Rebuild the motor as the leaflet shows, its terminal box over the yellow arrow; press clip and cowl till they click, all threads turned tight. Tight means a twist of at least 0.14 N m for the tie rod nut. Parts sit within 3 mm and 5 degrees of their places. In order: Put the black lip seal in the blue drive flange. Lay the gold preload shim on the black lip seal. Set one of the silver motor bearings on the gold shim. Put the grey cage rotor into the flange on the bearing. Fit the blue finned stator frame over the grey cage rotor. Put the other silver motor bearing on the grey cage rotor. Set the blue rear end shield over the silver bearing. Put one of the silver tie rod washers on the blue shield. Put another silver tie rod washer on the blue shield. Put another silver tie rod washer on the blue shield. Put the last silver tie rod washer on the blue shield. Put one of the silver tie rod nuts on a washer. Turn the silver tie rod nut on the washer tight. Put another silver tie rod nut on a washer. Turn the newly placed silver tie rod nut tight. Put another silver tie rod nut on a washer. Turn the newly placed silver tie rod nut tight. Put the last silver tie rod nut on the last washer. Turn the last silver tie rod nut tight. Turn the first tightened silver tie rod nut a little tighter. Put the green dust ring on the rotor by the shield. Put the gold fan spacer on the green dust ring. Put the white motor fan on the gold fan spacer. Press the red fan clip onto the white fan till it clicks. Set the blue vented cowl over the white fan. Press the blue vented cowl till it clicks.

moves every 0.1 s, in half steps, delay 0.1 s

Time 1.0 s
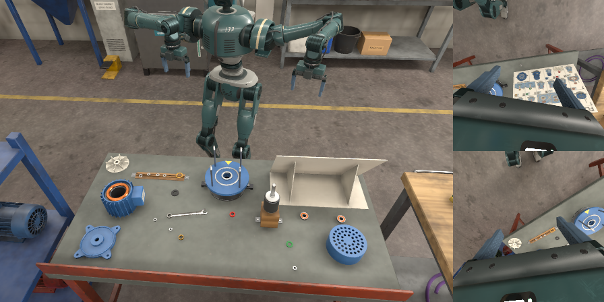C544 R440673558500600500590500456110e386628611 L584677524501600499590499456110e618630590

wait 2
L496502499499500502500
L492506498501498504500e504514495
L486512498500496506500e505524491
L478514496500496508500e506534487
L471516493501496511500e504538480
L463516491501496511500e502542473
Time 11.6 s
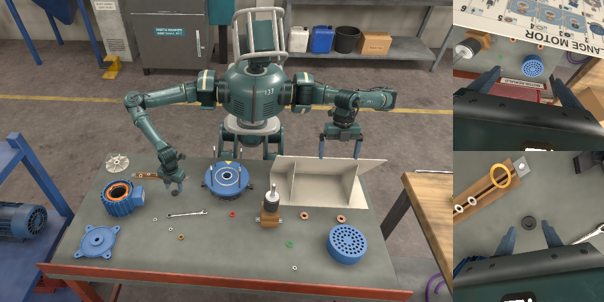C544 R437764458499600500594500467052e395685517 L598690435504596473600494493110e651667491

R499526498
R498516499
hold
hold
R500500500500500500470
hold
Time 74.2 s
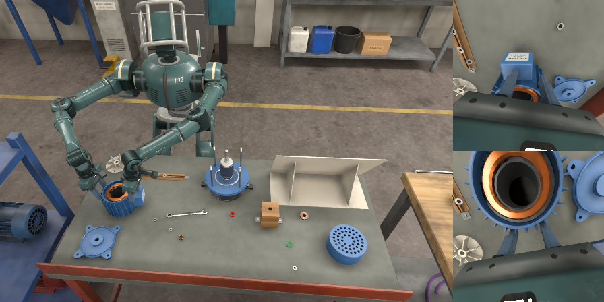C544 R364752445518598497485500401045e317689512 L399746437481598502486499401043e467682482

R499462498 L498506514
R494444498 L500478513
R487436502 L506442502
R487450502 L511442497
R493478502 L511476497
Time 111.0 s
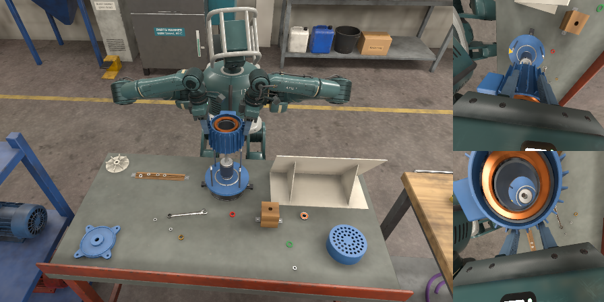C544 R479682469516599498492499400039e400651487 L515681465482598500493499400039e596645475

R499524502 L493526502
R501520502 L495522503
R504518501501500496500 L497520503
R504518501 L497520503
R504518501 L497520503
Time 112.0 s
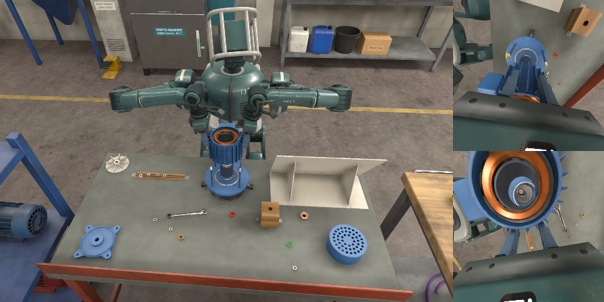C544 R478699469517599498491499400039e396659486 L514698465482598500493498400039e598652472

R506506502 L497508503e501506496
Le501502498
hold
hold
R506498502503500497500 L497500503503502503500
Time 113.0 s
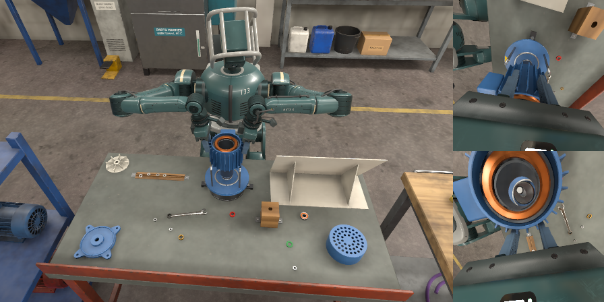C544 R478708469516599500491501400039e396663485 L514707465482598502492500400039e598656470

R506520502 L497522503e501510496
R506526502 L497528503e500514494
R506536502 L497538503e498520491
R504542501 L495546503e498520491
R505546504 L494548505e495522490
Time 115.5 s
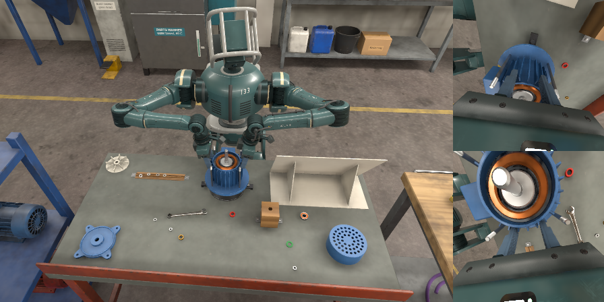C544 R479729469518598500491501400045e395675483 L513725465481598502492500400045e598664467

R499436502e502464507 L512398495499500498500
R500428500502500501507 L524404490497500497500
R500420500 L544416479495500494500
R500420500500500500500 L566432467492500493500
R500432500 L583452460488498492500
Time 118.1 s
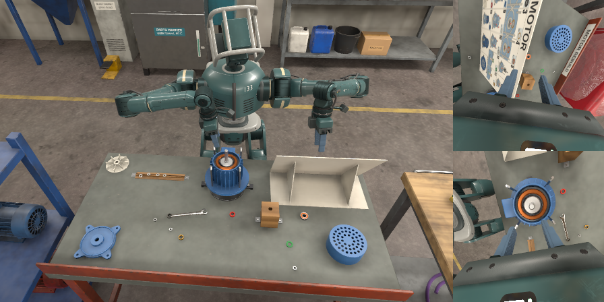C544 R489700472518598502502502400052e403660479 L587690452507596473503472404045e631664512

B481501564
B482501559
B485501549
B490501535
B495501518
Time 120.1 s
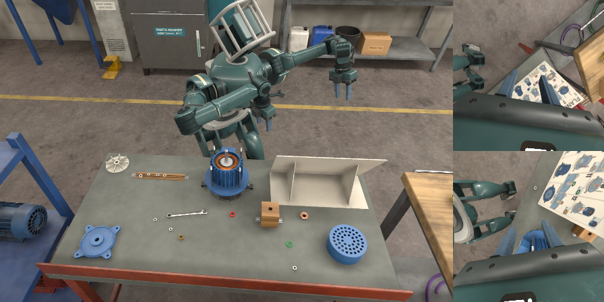C544 R537700494514598512557502418052e463660453 L629690530520596481555472421045e632664610

R508478488500504500500
R517458472499510498500
R535464446498520493500
R550482421498528491500
R557496406498532491500
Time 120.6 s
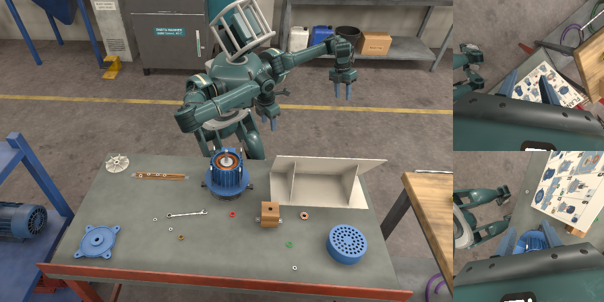C544 R542694485518598509548499412052e464659454 L629690531520596481555472421045e632664609

R558502402497532489500
R557502404497532489500e517504499
R559504405500534487500e523502500
R562504403500534485500e527506500
R560504401500534485500
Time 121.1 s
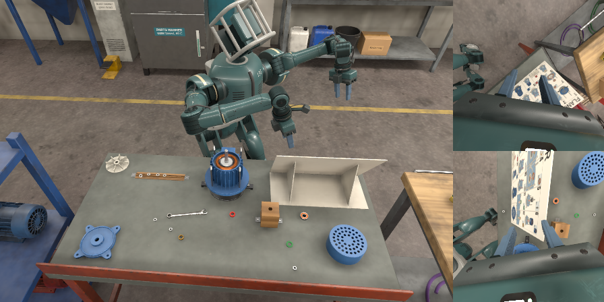C544 R559694459530595502518496402052e469660453 L629690531520596481555472421045e632664609

R560504403500532485500
R559510407502530486500
R556526408502530486500
R551544417502528486500
R538564440501520488500
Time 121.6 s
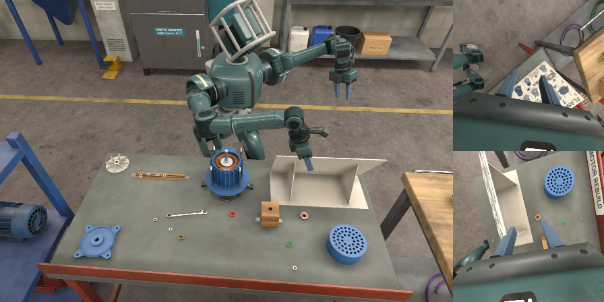C544 R575698434541591494488499401052e480664454 L629690530521596481555472421045e632664609

R526582462500512492500
R513594479499508496500
R505598491
R501596498
R500598500
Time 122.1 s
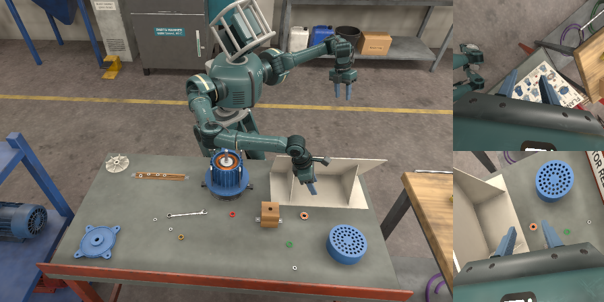C544 R580722426544589491479501402052e483676452 L629690530520596481555472421045e632664609

R501598502
R501598502e499540502
R500596500e505540504
R500594500e509540505
R500582500e511538505
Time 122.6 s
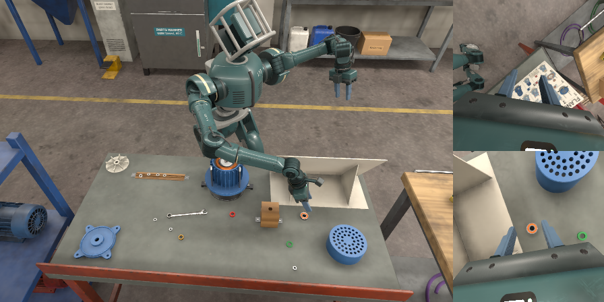C544 R581749426545589491479501402052e484688452 L629690530520596481555472421045e632664610

R500560500
R500530500
R500510500
hold
hold
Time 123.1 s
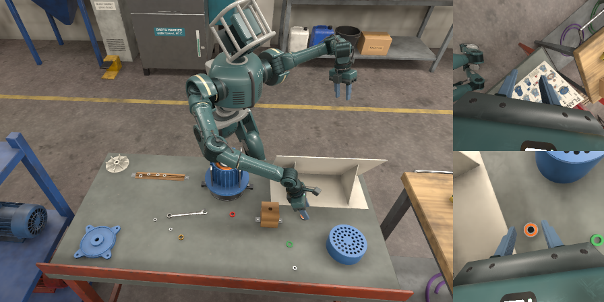C544 R581760426545589491479501402052e485695453 L629690530520596481555472421045e632664609

R500514500
R500530500
R498534499
R499530498
R500518500
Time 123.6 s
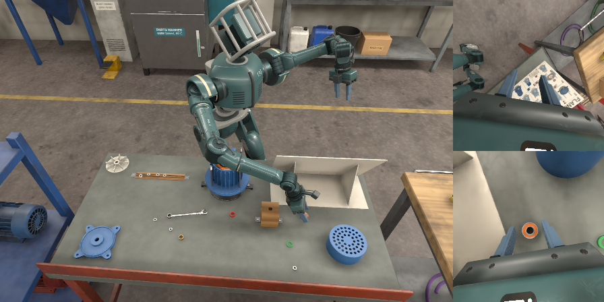C544 R581766426545589491479501402052e486698454 L629690530520596481555472421045e632664609

hold
hold
R500500500500500500470
hold
hold
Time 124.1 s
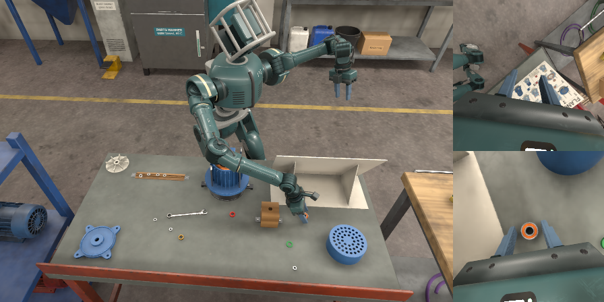C544 R581768426545589491479501402046e487699455 L629690530520596481555472421045e632664609

hold
hold
hold
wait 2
R500470500
R500438500
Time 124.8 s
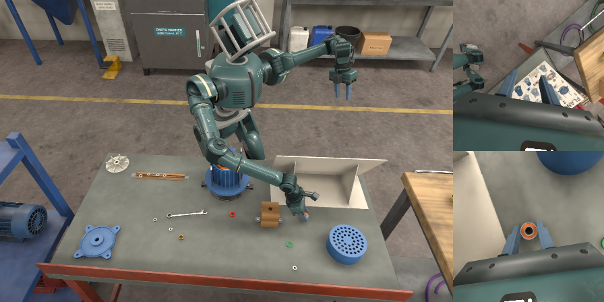C544 R581767426545589491479501402033e487699454 L629690530520596481555472421045e632664609

R501412498
R500400500
R500394500
R498396499
R500396500
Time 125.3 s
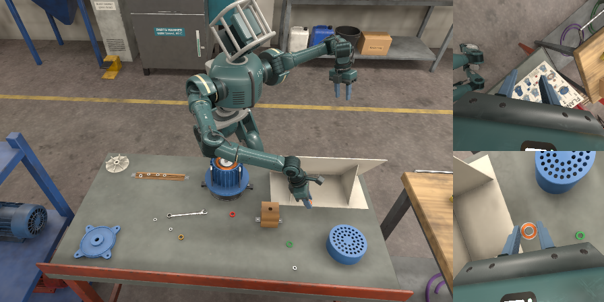C544 R580741426545589491479500402033e483687452 L629690530520596481555472421045e632664609

R500398500
R500396500
R498396501500498500500
R487400509500496500500
R473408515499492502500
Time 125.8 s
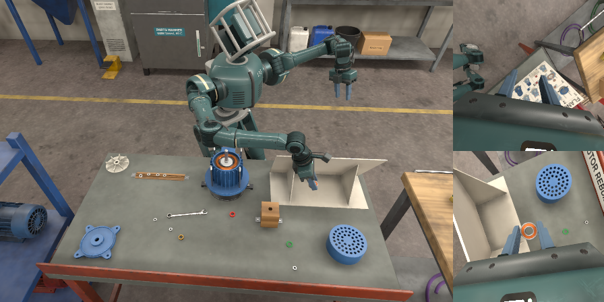C544 R580715426545589491480500402033e483674452 L629690530520596481555472421045e632664609

R451422525499486502500
R430442538501482502500
R416464544501478502500e418484495
R408482550501474504500
R408492550501474504500
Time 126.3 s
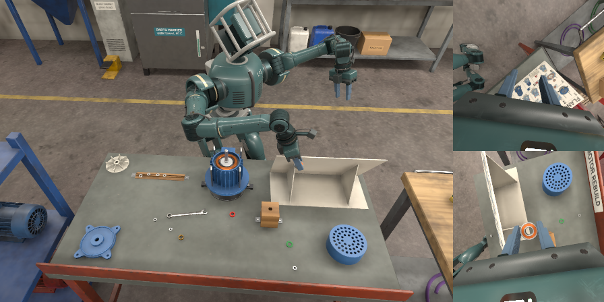C544 R562696435544590498496499400033e469666452 L629690530520596481555472421045e632664609

R406494552501474502500
R408494552502474501500
R408494550502474501500
R406496552503472503500
R406496552502472501500
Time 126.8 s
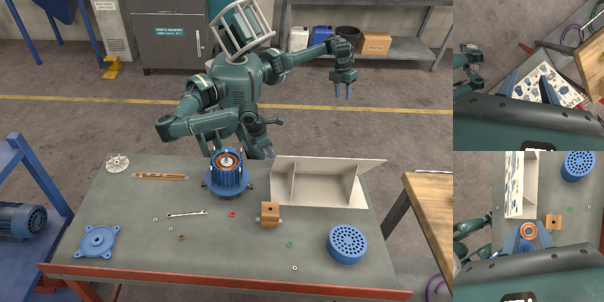C544 R536694449542590508520499402033e445669454 L629690530520596481555472421045e632664610

R408496552502474501500
R408494552502474501500
R408494550502474499500
R408500550503474497500
R416522546502476499500
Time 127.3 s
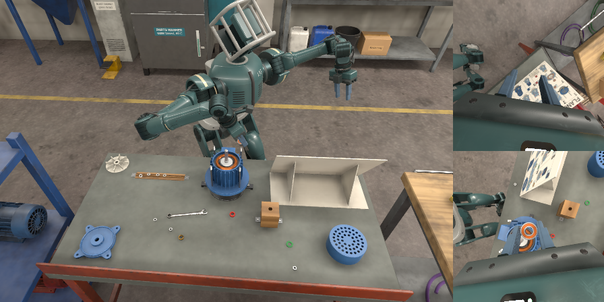C544 R510692462540590519544499410033e423674462 L629690530520596481555472421045e632664610

R430544538502480499500
R458554523502488499500
R485550508
R498532501
hold
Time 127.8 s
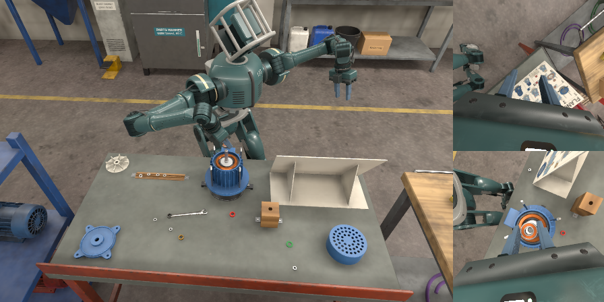C544 R498703469538589525554500416033e408680474 L629690530520596481555472421045e632664610

hold
hold
R500508500
R500518500501500498500
R500524500
R500524500
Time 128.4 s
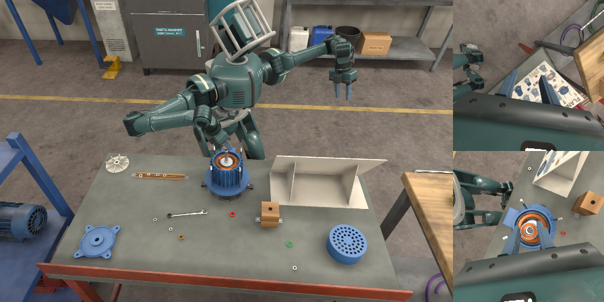C544 R498706469538589525554500416033e407681475 L629690530520596481555472421045e632664609

R500530500
R498538499
R498546499
R500548500
R500542500
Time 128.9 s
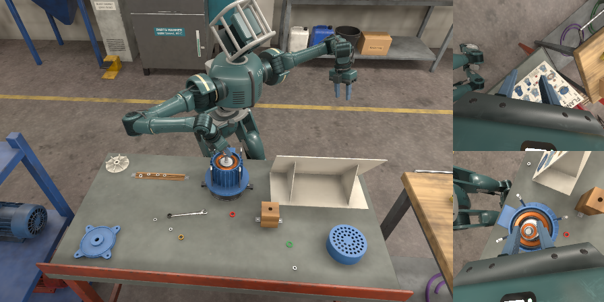C544 R498715469539589525554500416033e405682477 L629690530520596481555472421045e632664609

R500536500
R500530500
R500522500
R498522499
R498530499
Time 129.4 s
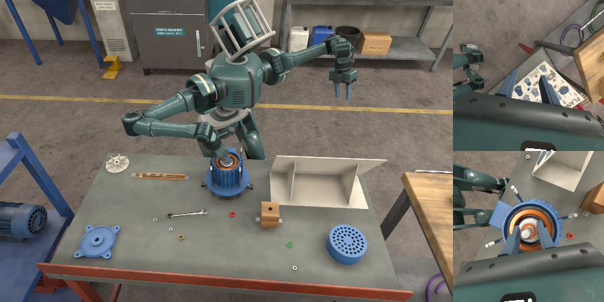C544 R498723469539589525554500416033e405682478 L629690531520596480555472421045e632664609

R498532499
R498528499499498504500
hold
hold
R498522499501498502510
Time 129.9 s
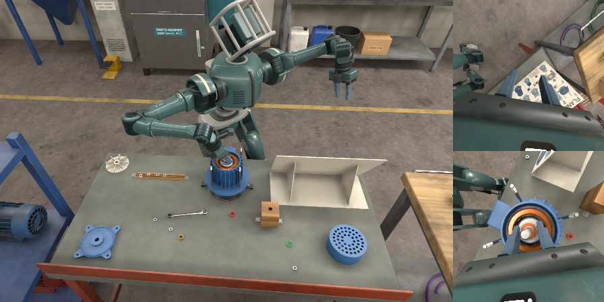C544 R498725469540588524554499416033e404682479 L629690531520596480555472421045e632664610

R500522500501498502509
R502518501499500502500
hold
R499500502
R499470502
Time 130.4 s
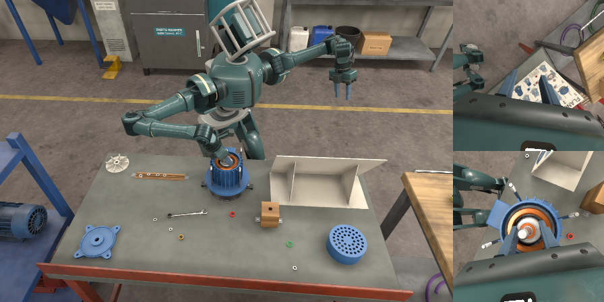C544 R498725468540588524554499416042e404683479 L629690531520596480555472421045e632664609

R501428502
R500398500
R484410491497500503500
R455442474495498509500
R428478460492498512524
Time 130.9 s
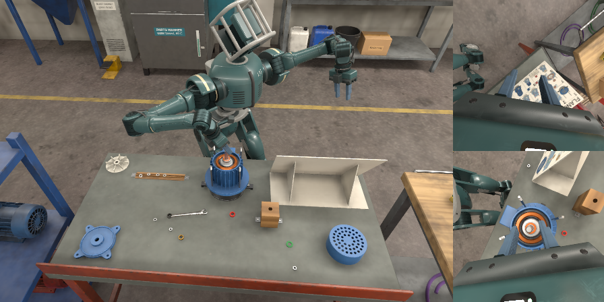C544 R496707468538590524554499416042e406681476 L629690530520596481555472421045e632664609

R412514453490498514500
R404534451489498516500e468514545 Le500498500
R403540448489498518500
R405540447487498517500
R404542449487498517500
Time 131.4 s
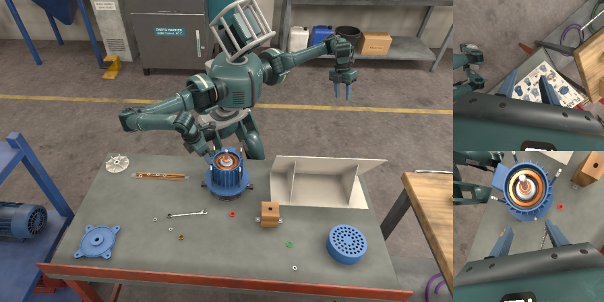C544 R476709456527595516556498417066e399683485 L629690531520596481555472421045e632664610

R404540449489498518500
R404538449489500518500
R404538449487500517500
R404538449487498517500e491504522
R403538448489498518500e495504517
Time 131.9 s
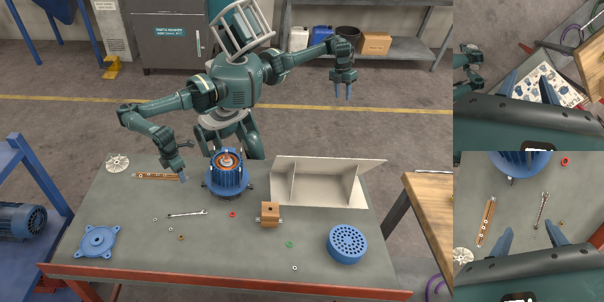C544 R449720442512599506557498418066e394684495 L629690530520596481555472421045e632664610

R405538447489498518500e496502513
R405538447487498517500e497500510
R407536448487498517500e498500506
R405536447487498517500
R405536447487498517500
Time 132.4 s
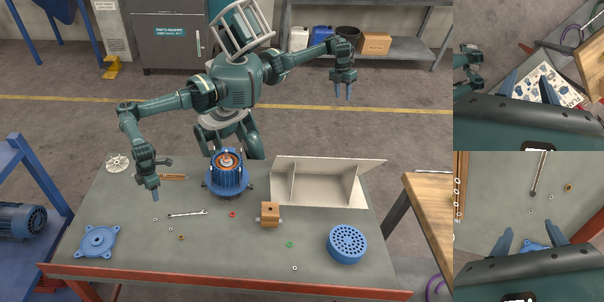C544 R420731425495600493559498419066e393684498 L629690530520596481555472421045e632664610

R405536447489498518500
R406536445489498518500
R408536446487498517500
R405536447487498517500e509504476
R405536447487498517500e513506469
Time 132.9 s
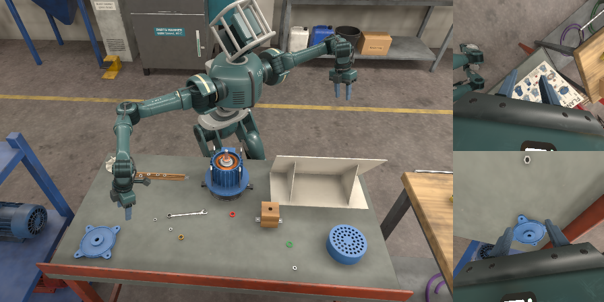C544 R397740412481597484561498420066e394683495 L629690530520596481555472421045e632664610

R408534446487498517500e520504462
R417534451489498516500
R435534460490500512500
R457534471493500508500
R477538481494500505500
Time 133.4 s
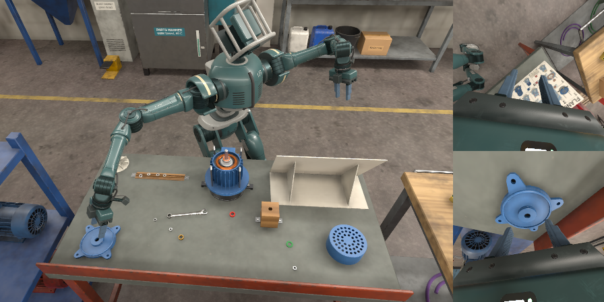C544 R370751398467591474562499421066e400684485 L629690530520596481555472421045e632664609

R491532489
R497516495
hold
hold
hold
hold
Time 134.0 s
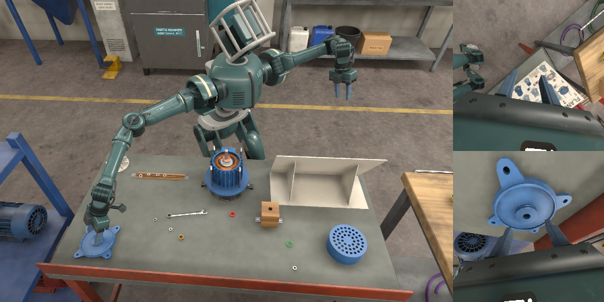C544 R367758395465589471562499421066e403686481 L629690530520596481555472421045e632664609

R500514500499500502500
R500530500
R499536498
R498532499
R500518500
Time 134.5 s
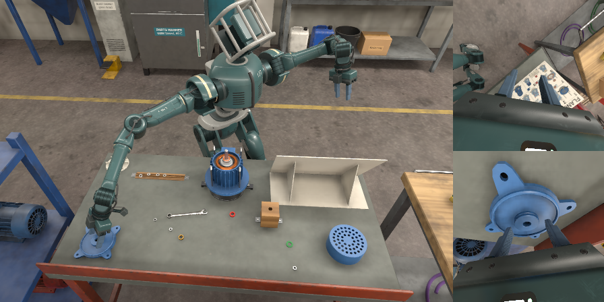C544 R367764395465589471562499421066e404687479 L629690530520596481555472421045e632664609

R498504499
hold
R500500500500500500471
hold
hold
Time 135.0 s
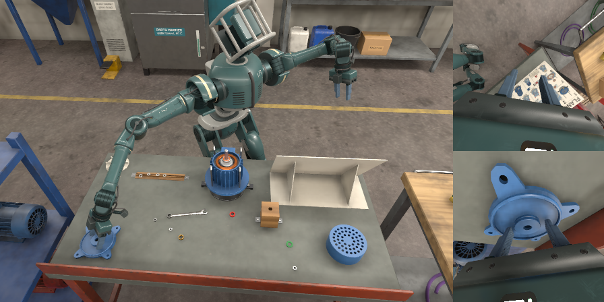C544 R367765395465589471562499421061e405687478 L629690530520596481555472421045e632664609

hold
hold
hold
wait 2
R502476501
R506452502
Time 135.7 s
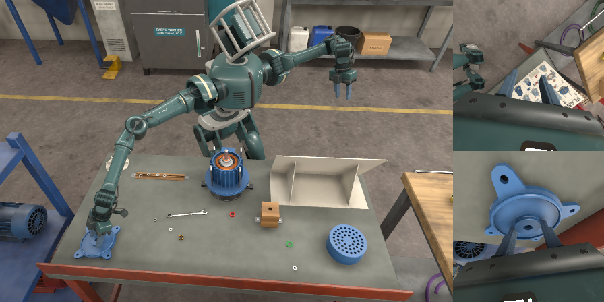C544 R367765395465589471562499421049e405687478 L629690530520596481555472421045e632664609

R517442505501504498500
R540444507501512496500
R566448511502518494500
R583452514500524494500
R593454517500528492500
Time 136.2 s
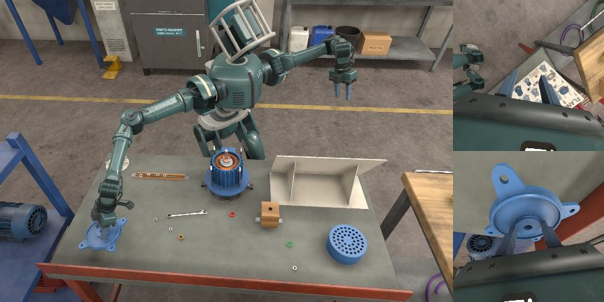C544 R375752397465590475555499417049e401684484 L629690530520596481555472421045e632664609

R597458518500528492500
R599460517502528492500
R599458517502530494500
R601458517502530494500
R599460519502528494500
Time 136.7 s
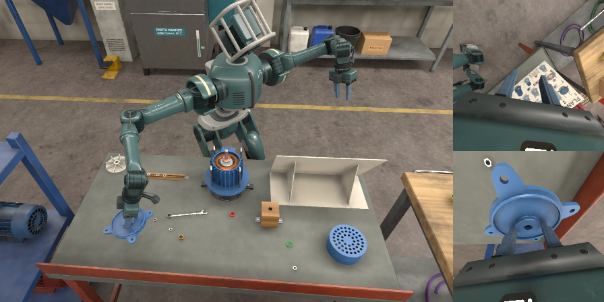C544 R404739402465593487528497404049e401684483 L629690530520596481555472421045e632664609

R601460519502528494500
R599458519503530497500e529494465
R599458517503530497500e535486460 Le499496502
R601458517503530497500
R598456522502530499500
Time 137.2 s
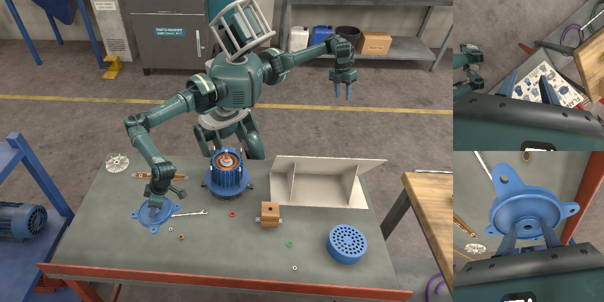C544 R430727408467594498500498400049e408682474 L629690530521596481555472421045e632664610

R594460528502528499500
R586460534502528499500e535482473
R577462537502526499500e529468479
R576460545502526501500e525450486
R577456558504530501500e526436491
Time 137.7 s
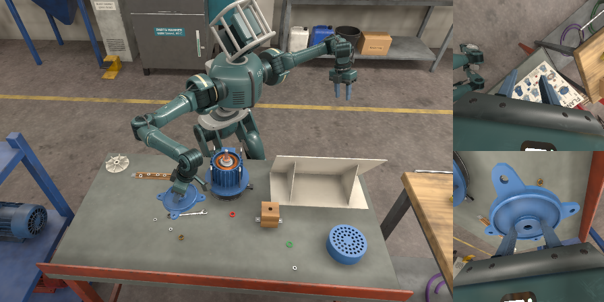C544 R454717417468594509473500404049e418678466 L629690530520596481555472421045e632664610

R572456567504530501500e522440496
R566456574503530503500e519450499
R563458577503530503500e518452501
R562456579503530503500e520454502
R562456579503528503500e523460500
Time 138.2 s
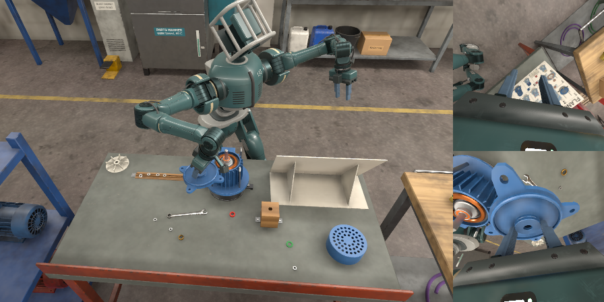C544 R472705437470593520447501415049e423662465 L629690530520596481555472421045e632664610

R562458581505528506500e525464499
R564456581505528506500e530462498
R564456581505528506500e534460499
R560474578504528507500e534466499
R557498575504528507500e534474497
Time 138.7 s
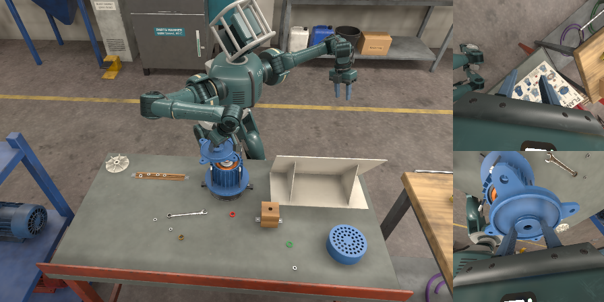C544 R488694460471591531426499433049e431652465 L629690530520596481555472421045e632664610

R542522554505520504500e525490493
R521542527504510501500e511506491
R508538509
R504518501
hold
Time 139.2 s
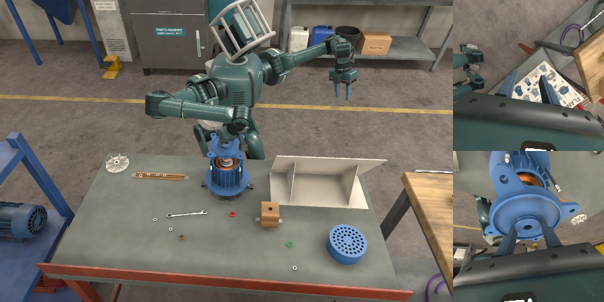C544 R495702469472589537418498442049e436650463 L629690530520596481555472421045e632664610

hold
R500498500
R498506499
R496514499501500498500
R498518499
R501518498
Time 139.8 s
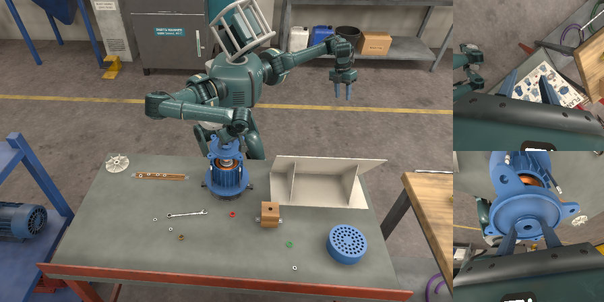C544 R495703469473589537418499442049e435651463 L629690530520596481555472421045e632664610

R501520498
R500522500
R499520502
R500520500
R500522500
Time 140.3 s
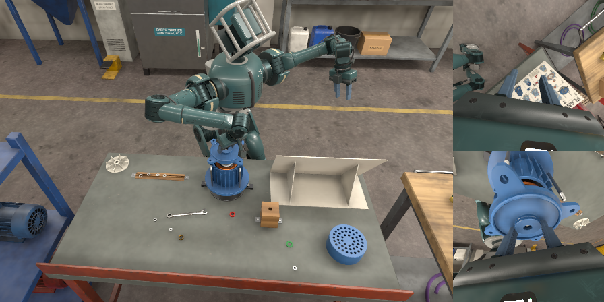C544 R495710469473589537418499442049e435653462 L629690530520596481555472421045e632664610

R500522500
R500522500
R500520500
R500520500e505500497
R500520500
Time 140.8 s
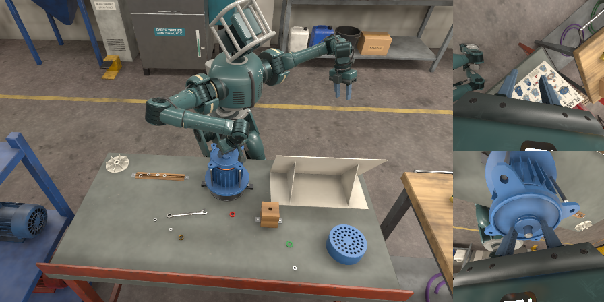C544 R495716469473589537418499442049e436656461 L629690530520596481555472421045e632664610

R500514500
R500510500
R500510500
R500510500e501512496
hold
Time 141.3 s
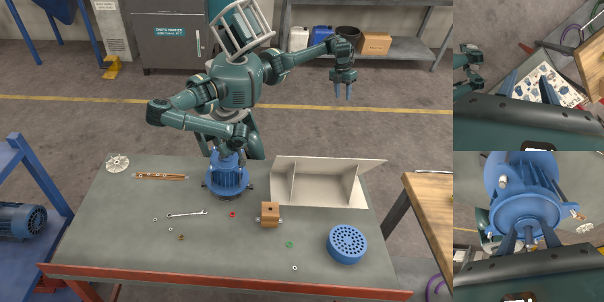C544 R495721469473589537418499442049e436656460 L629690530520596481555472421045e632664610

hold
R500502500
hold
R500504500500500500513
hold
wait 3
